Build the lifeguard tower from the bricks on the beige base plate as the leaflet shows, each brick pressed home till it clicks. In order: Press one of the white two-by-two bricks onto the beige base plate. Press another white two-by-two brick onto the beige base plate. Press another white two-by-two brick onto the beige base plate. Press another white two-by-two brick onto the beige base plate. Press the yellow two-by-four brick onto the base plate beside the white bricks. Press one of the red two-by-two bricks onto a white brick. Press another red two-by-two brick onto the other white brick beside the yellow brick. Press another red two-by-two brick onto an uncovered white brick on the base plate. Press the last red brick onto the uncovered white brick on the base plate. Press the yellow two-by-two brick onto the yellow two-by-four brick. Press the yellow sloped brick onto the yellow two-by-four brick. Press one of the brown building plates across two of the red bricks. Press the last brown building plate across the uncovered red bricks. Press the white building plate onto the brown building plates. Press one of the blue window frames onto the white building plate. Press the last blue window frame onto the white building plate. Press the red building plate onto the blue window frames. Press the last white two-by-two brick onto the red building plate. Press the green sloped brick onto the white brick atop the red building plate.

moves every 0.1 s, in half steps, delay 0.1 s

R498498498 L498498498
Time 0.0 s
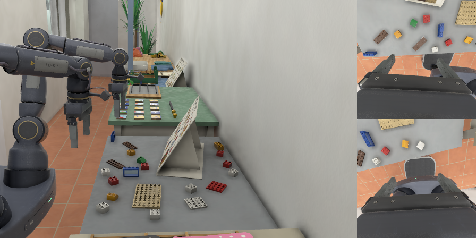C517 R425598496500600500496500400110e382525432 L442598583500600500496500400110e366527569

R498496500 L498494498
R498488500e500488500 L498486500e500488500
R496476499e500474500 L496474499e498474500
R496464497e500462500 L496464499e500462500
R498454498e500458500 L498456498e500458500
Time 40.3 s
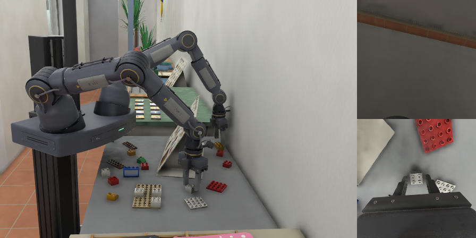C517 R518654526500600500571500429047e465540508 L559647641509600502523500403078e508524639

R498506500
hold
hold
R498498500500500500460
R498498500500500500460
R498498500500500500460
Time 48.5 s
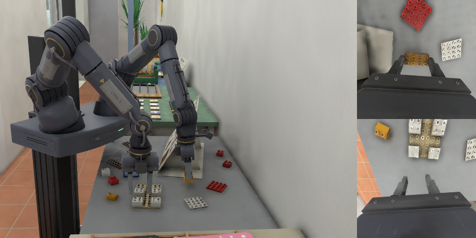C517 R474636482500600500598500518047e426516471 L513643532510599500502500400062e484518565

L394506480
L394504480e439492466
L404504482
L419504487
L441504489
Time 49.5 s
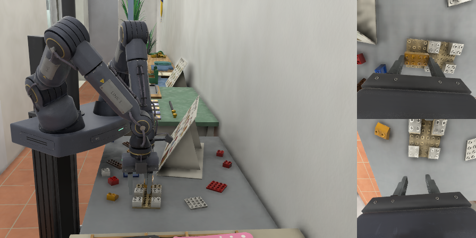C517 R474636482500600500598500518047e426516471 L478646524510600501502500400062e460515552

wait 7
R501498504 L501500504
hold
hold
R499498504
hold
hold
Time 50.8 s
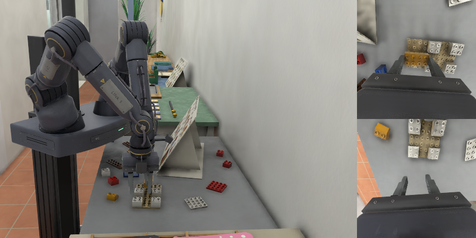C517 R475636482500600500598500518047e426516472 L478646525510600501502500400062e460515552

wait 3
L499500504
hold
L499506504
L500512502
L500514502
L500514502
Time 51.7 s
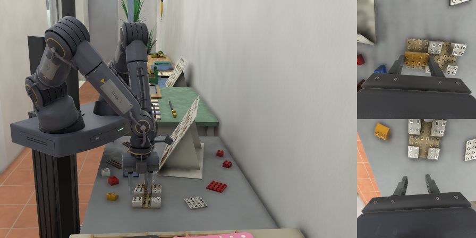C517 R475636482500600500598500518047e426516472 L478648525510600501502500400062e460516551

L500510500
L500508500
L500510502
L499512504
L499516504
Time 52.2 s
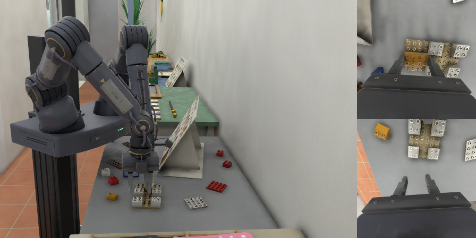C517 R475636482500600500598500518047e426516472 L478650525510600500502500400062e460519550

L499524504
L499524504
hold
L499512504
L499504504
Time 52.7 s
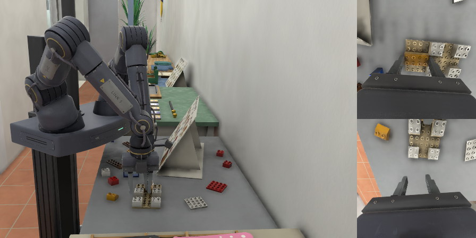C517 R475636482500600500598500518047e426516472 L478651525510599500502500400062e460520549

L499502504
hold
hold
hold
L500502502500500500516
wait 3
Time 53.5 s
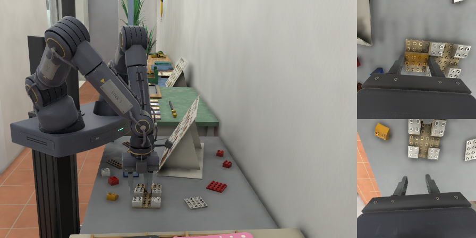C517 R475636482500600500598500518047e426516472 L478651525510599500502500400062e460519549

hold
hold
L499496504
L499480504
L506466503500500500468
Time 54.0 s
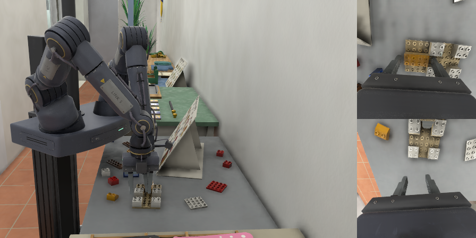C517 R475636482500600500598500518047e426516472 L478652525510599500502500400078e460520549

L535470501
R499498506 L569484499
R495500517 L594490498
R489502537 L606490498
R483502558502500500500 L608490500
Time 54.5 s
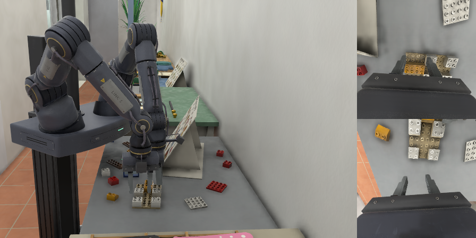C517 R474636484500600500598500518047e426516472 L492646524510599501502500400046e469517555

R479504575 L609490503
R475506589504500501500 L608492509
R473508597504500501500 L605494516
R474508603504500501500 L605496526
R476508605504500501500 L601496538
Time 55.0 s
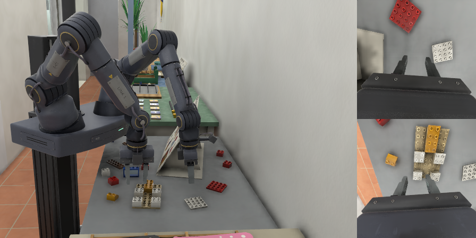C517 R469637504500600503598500518047e433512480 L521644525510600501502500400046e487523563

R482508604504500501500 L592498552
R487508601504500501500 L583500565
R493508602504500501500 L572504579500508500500
R498508604504500501500 L563506587500516500500e548510570
R504508605506500501500 L553506596500520500500
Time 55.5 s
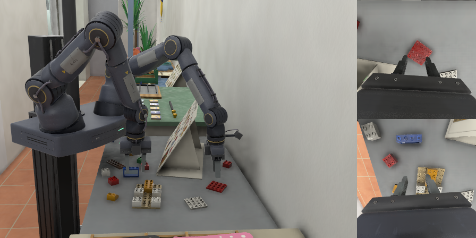C517 R465640529499600506598500518047e446511499 L544644538510600500502500400046e501528576

R509508603 L542504598500522500500
R513508602504500501500 L531500602500522498500
R513510600504500501500 L525500605498524498500
R513512592504500499500 L516498607500524500500
R512516578504500499500 L509498610500522500500
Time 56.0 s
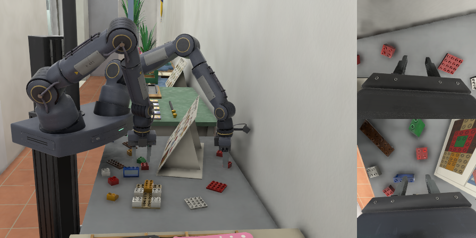C517 R468642559498600509598501518047e456516518 L557645567510599498480500402046e509526597

R508516554 L504496607500516500500
R502518531502502500500 L500494608500510500500
R499512514502500500500 L497494609
R499502504 L494496605500502500500
L494500597
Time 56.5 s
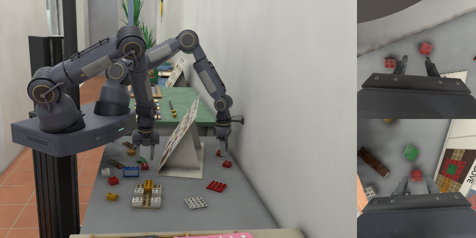C517 R470647572498599511598500518047e460521527 L558645597509599496467500406046e511523619

L494504584
L497508560
L499510538
L499508518
L497502506
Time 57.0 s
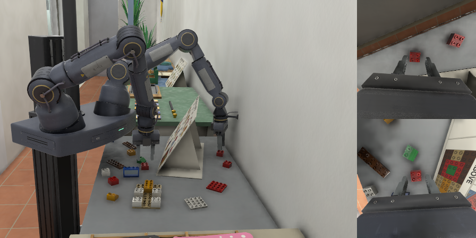C517 R470647572498599512598500518047e460521527 L558647616509600496466499406046e510524632

hold
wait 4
R496500497 L496496497
hold
R496500497
L498498498
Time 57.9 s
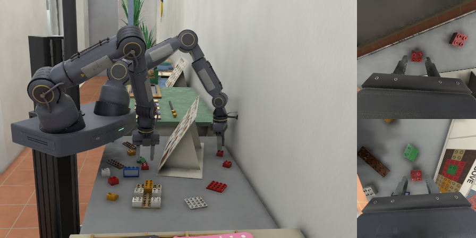C517 R470647572498599512598500518047e460521527 L558647617509600496466500406046e510524633

hold
R498500500
R496512499
R496526497
R498530498
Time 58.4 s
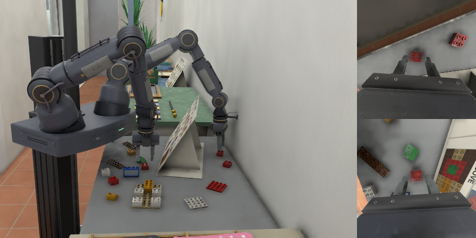C517 R470648572498599512598500518047e460522528 L558647617509600496467500406046e510524632

R498526500
R498520500
R496512499
R498504500
hold
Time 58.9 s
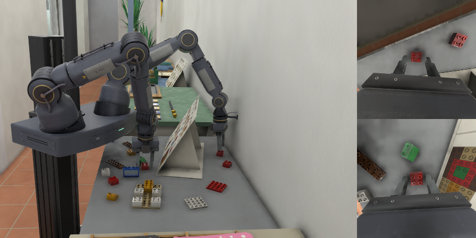C517 R470655572498599512598500518047e463526531 L558647617509600496466500406046e510524632

R498500500
R496500499500500500460
R498500500500500500460
R498498500500500500460
R498498500500500500461
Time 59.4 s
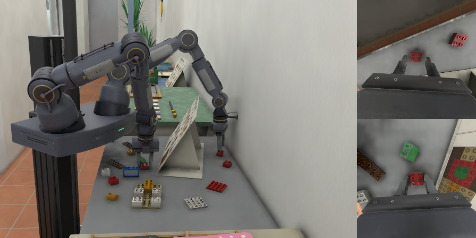C517 R470655572497599512598500518040e463526531 L558647617509600496466500406046e510524632

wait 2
R496496499
R496482499500502498500
R499464496
R506448481500502500500
R512442460500504500500
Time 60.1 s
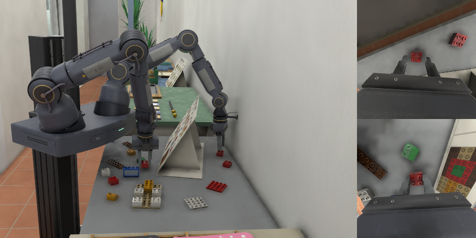C517 R470651572498599512599500517031e461523530 L558647617509600496466500406046e510524632

R521454433500506500500
R527472412500508500500
R525490403502508500500
R520496398500506500500
R508498396498506500500e468508412
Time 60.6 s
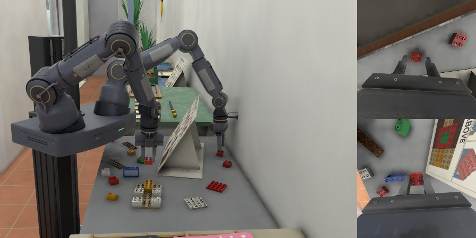C517 R476641553499599513599500512031e455518508 L558647617509600496466500406046e510524632

R498500396498506500500e461506415
R483500397500508500500e455500424
R475500399500508500500e452496434
R473504407500506500500
R474508426500504500500
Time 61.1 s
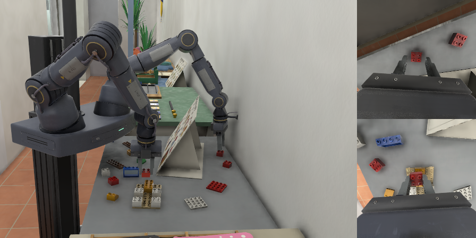C517 R474641525500599512600500505031e443518486 L558647617509600496466500406046e510524633

R482512448
R489514471500502500500
R495510485
R495506493
R496502497
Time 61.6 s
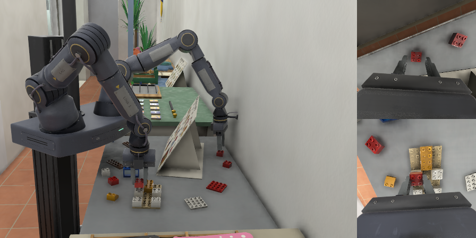C517 R471644513500599513600500503031e438520479 L558647617509600496467500406046e510524633

hold
hold
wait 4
R496506499500502500500
R496512499
R498512500
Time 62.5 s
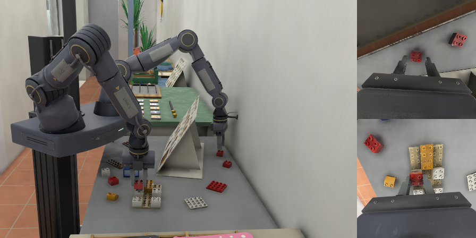C517 R470646512499599512600500502031e438520479 L558647617509600496466500406046e510524633

R500508500 L498500500
R498510500 L496512499500498500500
R496512499 L496524499
R496512499 L498528500
R496516499 L498526500
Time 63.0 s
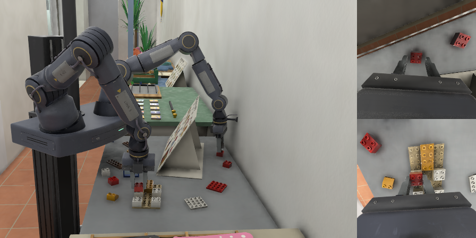C517 R470648513500599513600500502031e440522479 L557650617509600496467500405046e511526632

R498516500 L498520500
L498510500
R496508499 L500504500
R496504499 L500500500
R496502499
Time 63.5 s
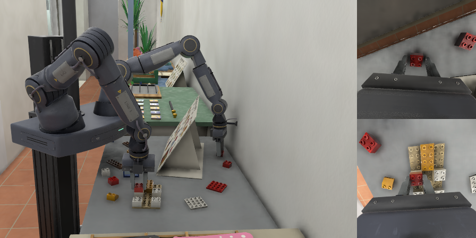C517 R470648513500599512600500502031e440523479 L558655617509600496467500405046e513530631

hold
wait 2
R496502499500500500516 L498498500500498500460
L498498500500498500460
L498498500500500498460
hold
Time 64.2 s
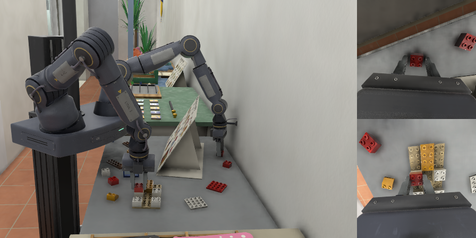C517 R470648513500599512600500502031e440523479 L558655617509600496468500405046e513530631

R498500500 L498498500500500500465
hold
R500496500 L498496500
R498482500 L499482496
R496466497 L498466487
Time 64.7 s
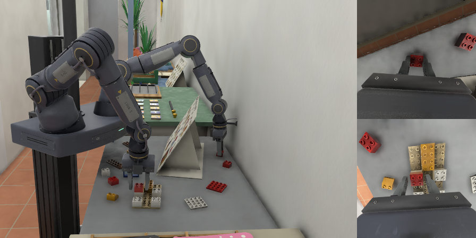C517 R470649512499599512600500502047e441523479 L558655617509600497468500405030e512529631

R495454485498504500500 L495462462
R492450468498508500500 L492470433
R476456446496510499500 L495476409
R456470434494512501500 L495480399
R436482441494514501500 L494482395e500498435
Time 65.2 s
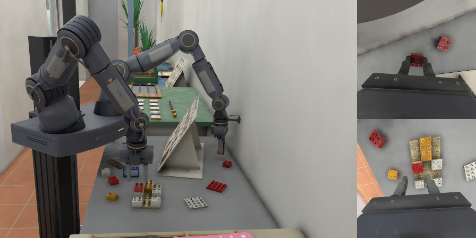C517 R468638506500599510600500497047e430514477 L557647604509600496468500405030e511524623

R420486452496514501500 L494484395
R411488463496514501500 L493488397
R407490466494516501500 L494488393
R410494472494514501500 L493490397500498500500
R409496474494514501500 L491490397500494500500
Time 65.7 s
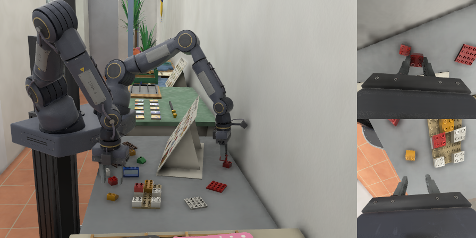C517 R447634493501600505599500484047e416504476 L556643575509600497468500405030e510524605

R417498476496512501500 L487492398500484500500
R428502480496510501500 L483492397498476500500
R450510486496508501500 L476494402498472498500
R467512492498506502500 L467498406500470498500
R482508497 L446504422500472500500
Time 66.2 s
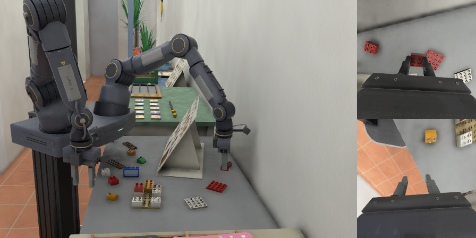C517 R427634487501600501596499473047e410499479 L552641547510599498484500401030e505527585

L423508443500476500500
L406508458498484500500
L401504465
R500500502 L401500467500500500500
L401496465
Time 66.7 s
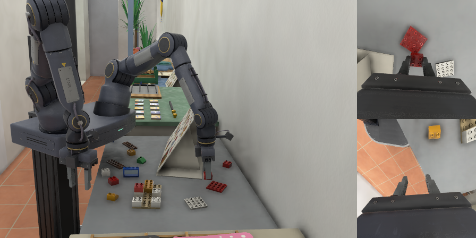C517 R425635486500600501596500472047e411500479 L532643531510599500502499400030e493524569

L401494463
L402490461e447484467
L402490461
L404492461
L413494467
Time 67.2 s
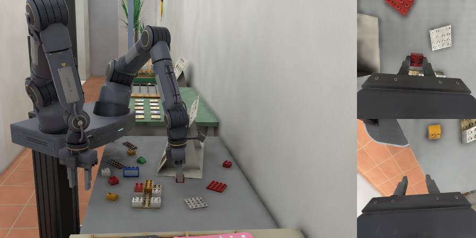C517 R425636486500600501596500472047e411500479 L505642520510599500502500400030e477518559

L424494471
L447496480500500502500
L466498487
L481500492
L488500498
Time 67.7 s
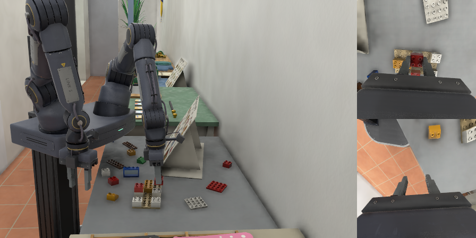C517 R425636486500600501596500472047e411500479 L488641513510600500502500400030e466517553

hold
L498498502
hold
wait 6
R501500504 L501500506
hold
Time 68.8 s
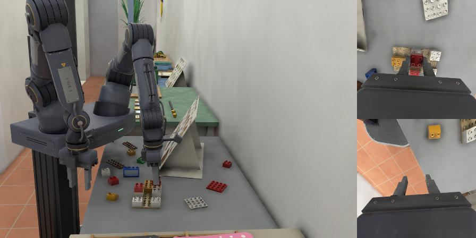C517 R425636486500600501596500472047e411500479 L486641512510600500502500400030e465517553

hold
hold
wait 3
L500508502
L500518502500498500500
L500524502
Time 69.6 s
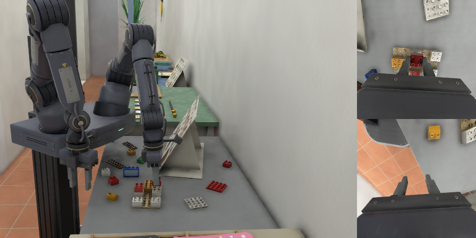C517 R426636486500600501596500472047e412500479 L486642513510600500502500400030e465518553

L500522502
R499498504 L499516504
L500510502
L500510502
L500510502
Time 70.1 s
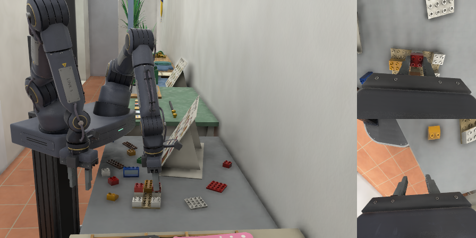C517 R426636486500600501596500472047e412500479 L486647513510600500503500400030e465522550

L498512502
L500516502
L500516502
R500500502
L499510504
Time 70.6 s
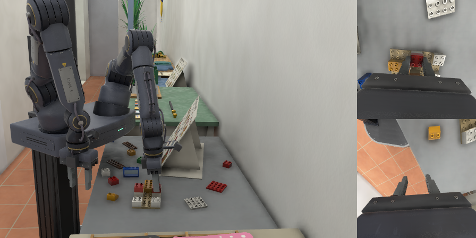C517 R426636487500600501596500472047e412500479 L486648513510599500503500400030e465523550

L499504504
L497502504
hold
hold
L500502502500500500516
hold
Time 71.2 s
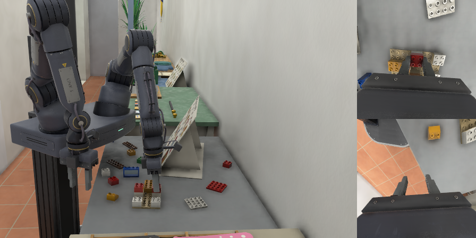C517 R426636486500600501596500472047e412500479 L486648513510599500503500400030e465523550

hold
hold
L497498504
hold
L500488502
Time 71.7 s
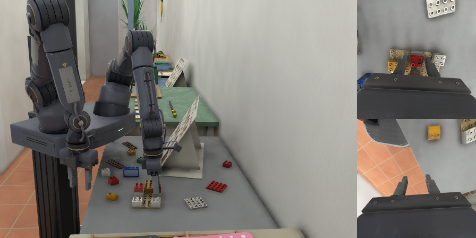C517 R426636486500600501596500472047e412500479 L486649513510599500503500400046e465523549

L500472502
L512460502
L534454504
L561458510
L583466514
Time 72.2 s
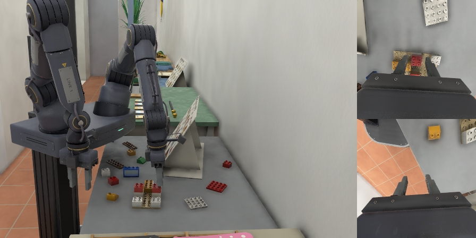C517 R426636486500600501596500472047e412500479 L491640513510599500503500400046e466518553

L593480524
L593494534
L593502544
L592508550500500498500
L588512551
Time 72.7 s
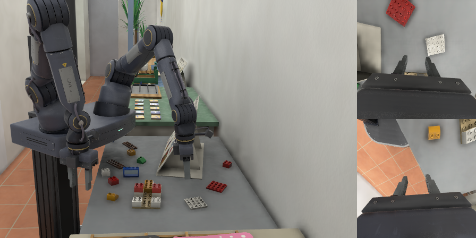C517 R426636486500600501596500472047e412500479 L516638521510600501503500400046e481518562

L586516553
L581518554498504498500
L582518559498512498500
L580516562500518500500
L575516563500522500500
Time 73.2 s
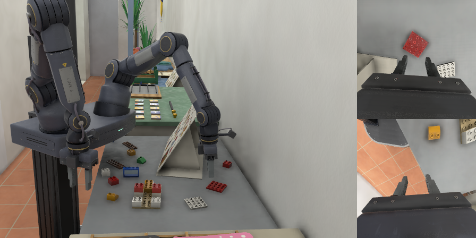C517 R426636486500600501596500472047e412500479 L539642536511599500497500400046e495524572

L572514573500526498500
L563510577498528498500
L555506586498528498500
L544504590500526500500
L531500595500526500500e529502583
